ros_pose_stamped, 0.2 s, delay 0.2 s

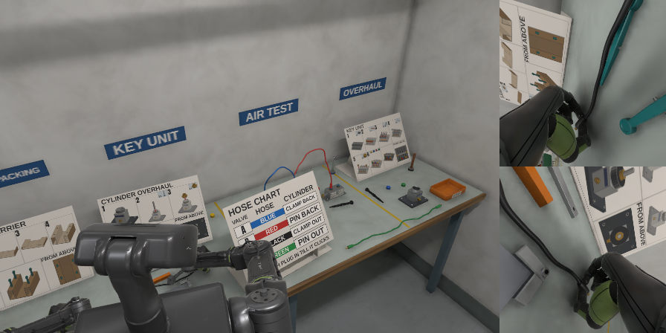R 604 -100 -1, 14 -48 -87, 96 27 1, 1, tips 18 36 106, 19 59 107, 6 43 69, -10 40 61, -21 40 55. L 448 436 1, -16 62 -77, -97 -25 0, 1, tips 16 -35 106, 19 -58 107, 7 -45 63, -11 -43 56, -23 -42 51. Base. Camera -362 -125 1055, 84 -15 -52, -21 -98 -5
right_pose: {position: {x: 0.6037, y: -0.1000, z: -0.0011}, orientation: {x: 0.586, y: 0.769, z: -0.153, w: 0.205}}
right_gripper: {position: 0.0005}
right_thumb: {thumb_x: 0.0175, thumb_y: 0.0356, thumb_z: 0.1056}
right_index: {index_x: 0.0187, index_y: 0.0589, index_z: 0.1068}
right_middle: {middle_x: 0.0065, middle_y: 0.0434, middle_z: 0.0687}
right_ring: {ring_x: -0.0096, ring_y: 0.0400, ring_z: 0.0612}
right_little: {little_x: -0.0209, little_y: 0.0404, little_z: 0.0552}
left_pose: {position: {x: 0.4483, y: 0.4359, z: 0.0009}, orientation: {x: -0.743, y: 0.576, z: 0.271, w: 0.207}}
left_gripper: {position: 0.0012}
left_thumb: {thumb_x: 0.0160, thumb_y: -0.0353, thumb_z: 0.1058}
left_index: {index_x: 0.0185, index_y: -0.0577, index_z: 0.1071}
left_middle: {middle_x: 0.0066, middle_y: -0.0453, middle_z: 0.0627}
left_ring: {ring_x: -0.0106, ring_y: -0.0433, ring_z: 0.0556}
left_little: {little_x: -0.0226, little_y: -0.0424, little_z: 0.0509}
base: {forward: 0.0000, left: 0.0000, turn_left: 0.000}

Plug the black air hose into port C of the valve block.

right_pose: {position: {x: 0.6014, y: -0.0970, z: -0.0007}, orientation: {x: 0.588, y: 0.774, z: -0.143, w: 0.185}}
right_gripper: {position: 0.0000}
right_thumb: {thumb_x: 0.0199, thumb_y: 0.0547, thumb_z: 0.0931}
right_index: {index_x: 0.0226, index_y: 0.0388, index_z: 0.0943}
right_middle: {middle_x: 0.0065, middle_y: 0.0434, middle_z: 0.0648}
right_ring: {ring_x: -0.0095, ring_y: 0.0409, ring_z: 0.0575}
right_little: {little_x: -0.0210, little_y: 0.0409, little_z: 0.0525}
left_pose: {position: {x: 0.4502, y: 0.4386, z: 0.0053}, orientation: {x: -0.749, y: 0.580, z: 0.256, w: 0.195}}
left_gripper: {position: 0.0000}
left_thumb: {thumb_x: 0.0203, thumb_y: -0.0561, thumb_z: 0.0939}
left_index: {index_x: 0.0231, index_y: -0.0386, index_z: 0.0931}
left_middle: {middle_x: 0.0066, middle_y: -0.0452, middle_z: 0.0628}
left_ring: {ring_x: -0.0107, ring_y: -0.0434, ring_z: 0.0554}
left_little: {little_x: -0.0216, little_y: -0.0417, little_z: 0.0506}
